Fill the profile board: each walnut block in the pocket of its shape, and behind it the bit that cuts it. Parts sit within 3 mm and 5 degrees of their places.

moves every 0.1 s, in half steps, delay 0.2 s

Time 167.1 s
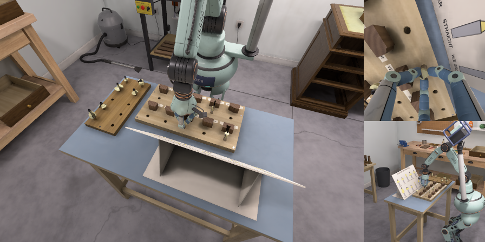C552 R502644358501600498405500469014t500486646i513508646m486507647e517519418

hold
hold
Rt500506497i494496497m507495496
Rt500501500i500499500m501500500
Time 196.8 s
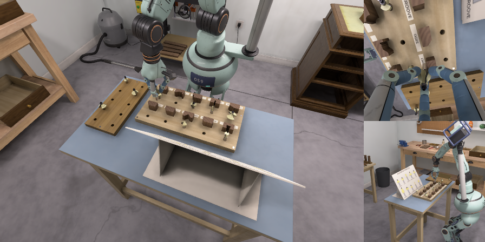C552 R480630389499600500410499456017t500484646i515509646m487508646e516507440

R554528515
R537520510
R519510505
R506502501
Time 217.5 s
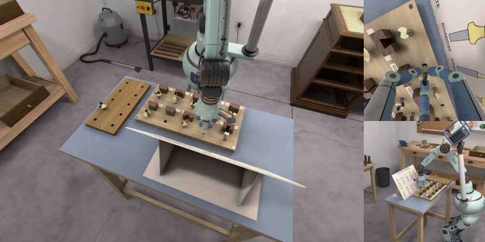C552 R524639350501600499405501469014t500486646i513508646m487508646e525519416

R502510498503500507500
R500510500
R500508500
R500508500
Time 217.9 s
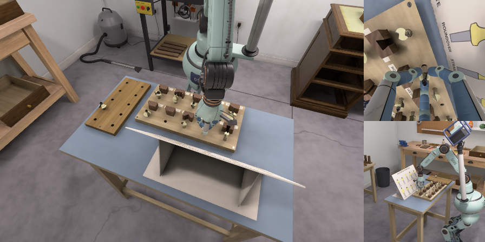C552 R524641350497600501405497469014t500486646i513508646m487508646e526520414

R500510500
R500512500
R500512500
R500510500
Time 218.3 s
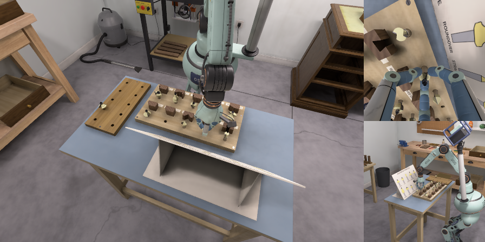C552 R524643350497600501405497469014t500486646i513508646m487508646e526521413

R500508500
R500508500
R500508500
hold
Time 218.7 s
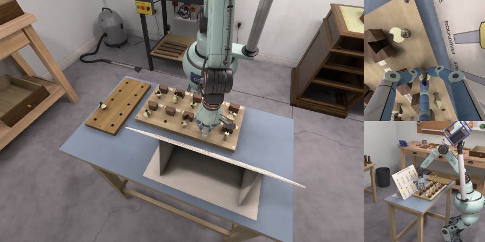C552 R524646350497600501405497469014t500486646i513508646m487508646e526522411

R500502500
hold
hold
hold
Rt500505498i494497497m506496497
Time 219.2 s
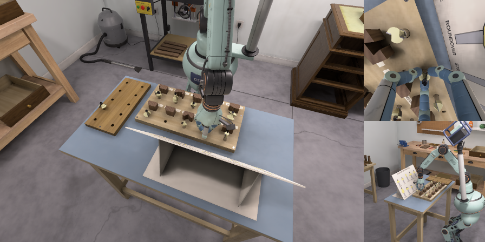C552 R524647350497600501405497469014t500486646i513508646m487508646e526523411

Rt500500499i499500500m501500500
Rt500498500i502501500m498501500
Rt500496500i504502500m497502500
Rt500492500i506504500m494503500
Rt500492500i506503500m493504500
Ri504502500m495502500
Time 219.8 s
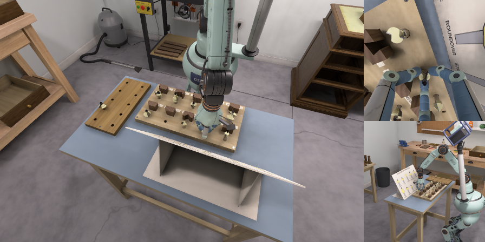C552 R524647350497600501405497469020t500483646i516510646m484509646e526522411

Rm498501500
hold
hold
R500496500
R500488500i500500501
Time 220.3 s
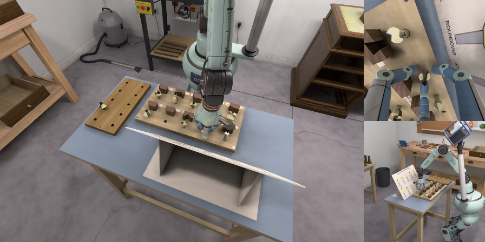C552 R524647350497600501405497469032t500476646i521512646m479512646e526522411

R500478500
R500470500
R500462500
R498460502t500496501i504502500m496502501
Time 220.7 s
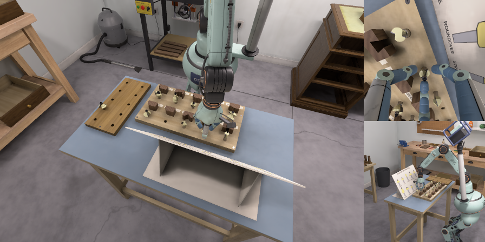C552 R524642350497600501405497469033t500476646i521512647m479512646e526520413

R485464504
R466474509500502500500m497502500
R444486517500506498500
R427496524502506498500
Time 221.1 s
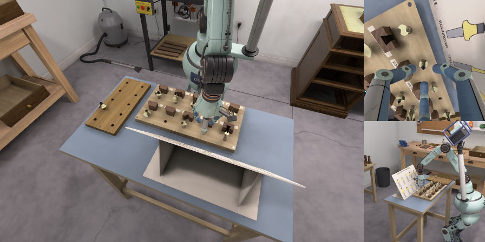C552 R520635351497600501405497470040t500472647i524514647m476514647e525517418

R406500529500506500500
R391502535500508500500
R384502538500508500500
R382504537500508500500
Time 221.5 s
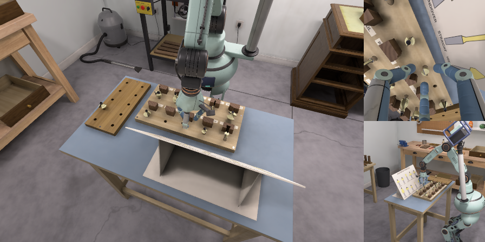C552 R501634357498600501403499475040t500472647i525514647m476514646e518516421

R384504538500508502500
R384502538500508502500
R384502538500508500500
R382504537500508500500
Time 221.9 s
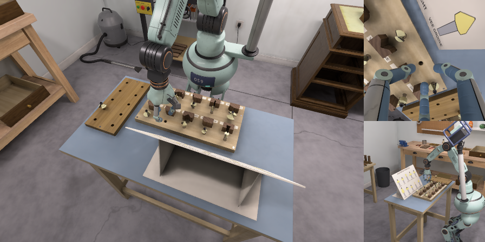C552 R476635364499600501402499481041t500472647i525514647m476514646e509517423

R382504537500510500500
R385502536500510502500
R387502536500508502500
R384504538500508502500
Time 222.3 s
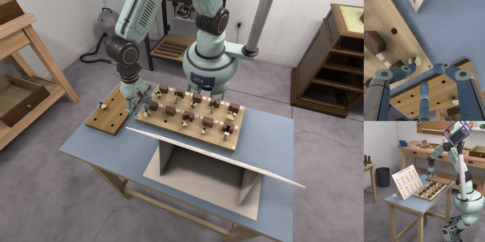C552 R450635372500600500401500488041t500472647i525514647m476514646e498521424

R384504538502508500500
R387502536500508500500
R402502530500506500500
R423502524500506502500
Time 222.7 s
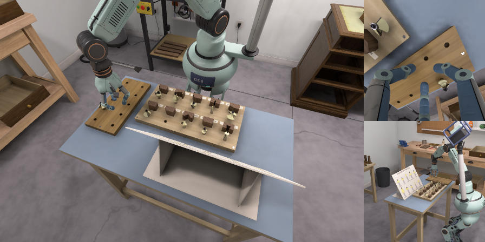C552 R425636379501600500400501494041t500472647i525514647m476514646e484529425

R446502518
R465502513500502502500
R483500505
R494500501
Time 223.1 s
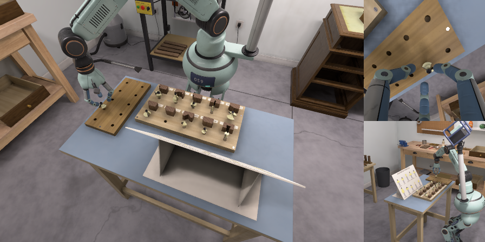C552 R412636383500600500400500496041t500472647i525514647m476514646e477535426

hold
hold
R500510500
R500520500
R500530500
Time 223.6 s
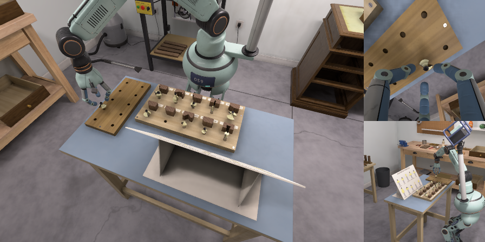C552 R411637383500600500400500497041t500472647i525514647m476514646e476535426

R500534500
R502534500
R500526498t500506499i495497499m504498500
R500516500
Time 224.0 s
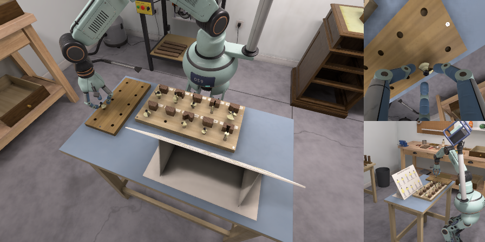C552 R411643384500600500400500497041t500472647i525514647m476514646e475538424

R500508500t500506500i495497500
R500504500t500505500i496498500m504498500
Rt500504500i496498500m504498500
Rt500505500i496497500m504498500
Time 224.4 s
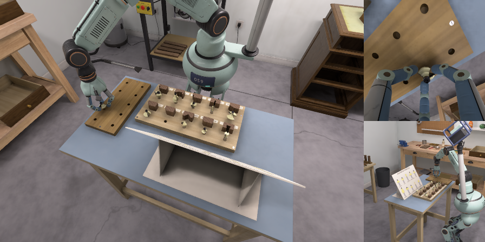C552 R411646383500600500400500497030t500478647i520512646m479512646e474539424

Rt500505500i496497500m504497500
Rt500499500i500499500m504497500
Rm502499500
Rt500505498i494496497m505497498
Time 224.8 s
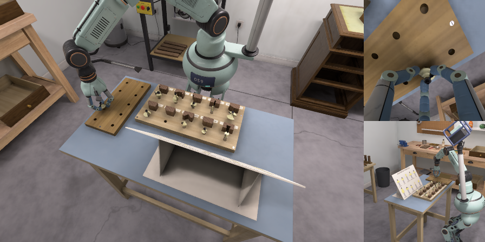C552 R411646383500600500400500497023t500482647i517510647m483510647e474539424

Rt500511496i488494495m509495495
hold
Rm509495495
Ri490493495
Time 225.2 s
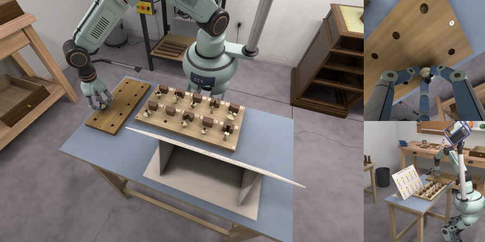C552 R411647383500600500400500497020t500483647i516510647m484509646e474539424

Rm509494495
Ri489493494
Rm510494495
Rt500509496i488493494
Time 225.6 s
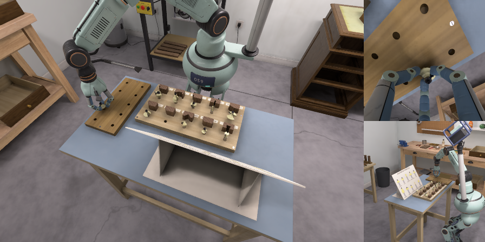C552 R411647383500600500400500497020t500483646i516509647m485509646e474539424

hold
R500498500
R500494500t500510496i488493494
R500488500i487493493m511494494
R500480500
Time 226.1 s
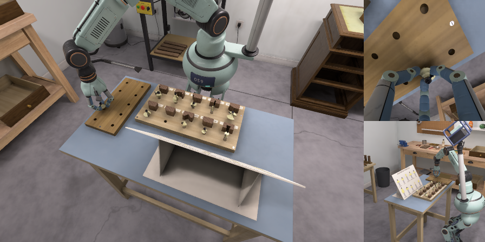C552 R411646383500600500400500497020t500483646i516509646m485509646e474539424

R500474500
R500466500t500511495i486492493m512493493
R502462498
R513462492
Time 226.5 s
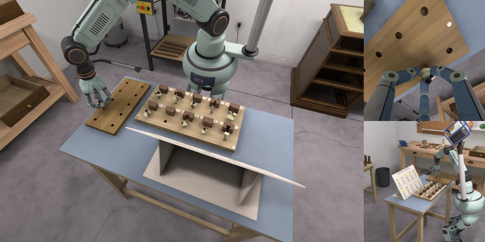C552 R411642383500600500400500497019t500483647i516510646m485509646e476536425

R527466484
R547478471502498500500
R565494464500494498500
R586500457500494498500
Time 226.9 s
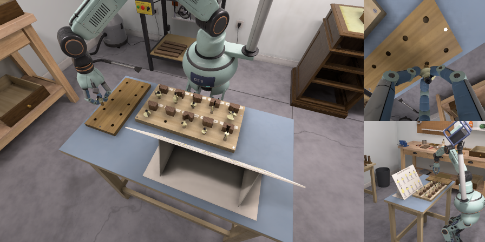C552 R415634381500600500400500497019t500483646i516510646m485509646e481532425

R599500455500494500500
R610500457500494500500
R613500464498494498500
R614500470498494498500
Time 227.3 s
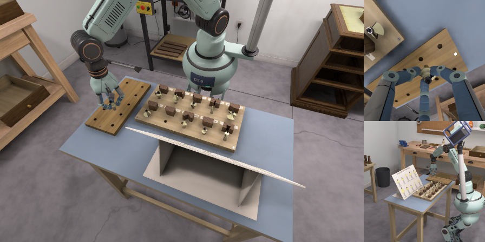C552 R435634372500600500400500492019t500483646i516510646m485509646e492526422

R615500476500494500500
R614500482500494500500
R609502490498494498500m512494494
R596512496498494498500
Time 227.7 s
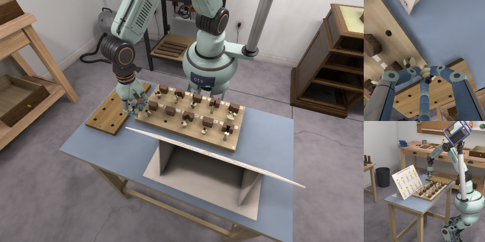C552 R460634367499600500401499487019t500483646i516510646m485509646e504519423

R577522501500496498500
R555526501500498498500
R536520500
R518510501
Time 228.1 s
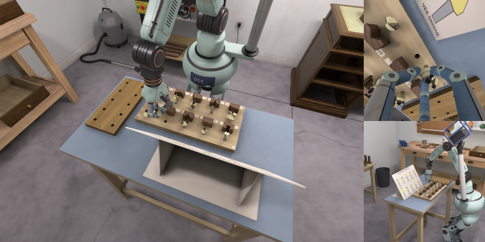C552 R480638366500600500401500484019t500483646i516510646m485509646e510517423

R506504501
hold
hold
hold
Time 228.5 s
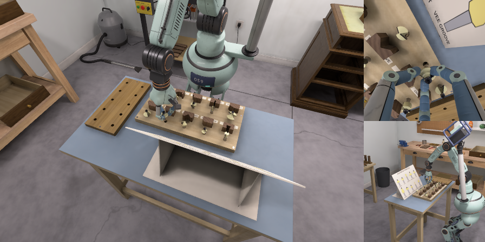C552 R483640366500600499401500484019t500483646i516510646m485509646e511517423

R502504502494498499500
R503508505490498500500
R501508504492500501500
R500508502
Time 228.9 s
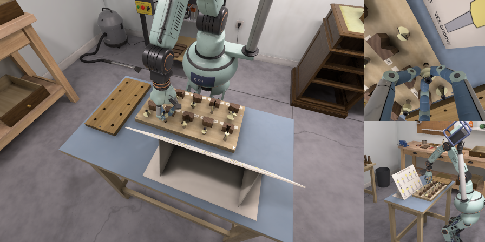C552 R483641367500600496401500483019t500483646i516510646m485509646e511516424

R498510500498500500500
R500510500
R500508500
R500510500
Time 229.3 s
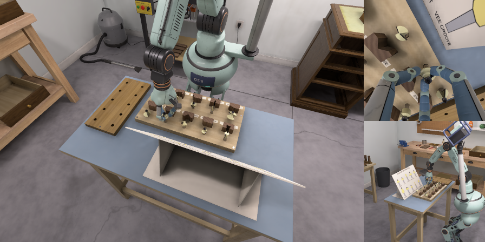C552 R483643367501600494401499483019t500483646i516510646m485509646e510517423

R500512500
R500510500
R500510500m512495495
R500510500
